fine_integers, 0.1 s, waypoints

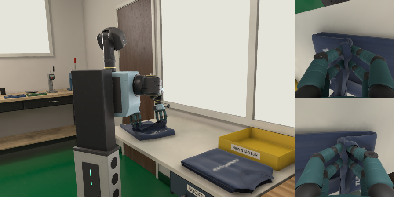R 563 -85 75, -19 -26 -95, -57 -75 32, 0, tips 19 -9 131, 19 7 132, -19 7 132, -19 -9 132. L 405 46 76, -21 -28 -94, 56 75 -35, 1, tips 19 16 129, 19 -1 130, -19 -5 131, -19 11 130. Base. Camera -994 -735 532, 89 44 -16, 44 -90 -3
56340,-8469,7543,26780,-9054,-1457,0,1879,-885,13102,1857,732,13200,-1857,731,13176,-1857,-858,13157,40493,4557,7573,-9453,-28372,5073,125,1868,1637,12924,1857,-108,12975,-1857,-547,13122,-1857,1122,13034,0,0,0

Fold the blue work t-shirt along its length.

56412,-8588,7534,26823,-9075,-1340,0,1872,1994,11221,1857,-3525,9706,-1857,-3255,9892,-1857,3253,9877,40461,4350,7604,-9452,-28383,5026,0,1856,-846,11580,1857,3329,9950,-1857,3392,9832,-1857,-2757,10189,858,1265,-1
